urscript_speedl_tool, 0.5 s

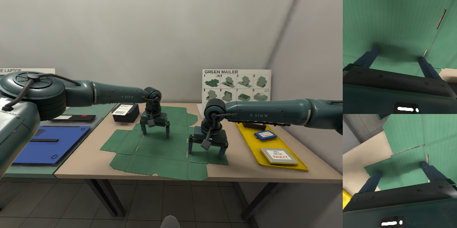R 140 392 315, 0 100 0, -98 0 21, 110. L -77 392 433, 0 100 2, -98 0 20, 110. Base. Camera 407, 0 53 85, 100 0 0

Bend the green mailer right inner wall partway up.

speedl(in_tool([-0.027, -0.023, 0.000, 0.00, 0.00, -0.32]), a=5) # right
rq_move(0) # right
speedl(in_tool([0.050, -0.004, 0.000, 0.00, 0.00, -0.32]), a=5) # left
rq_move(0) # left
set_base([0.000, 0.000, 0.000])
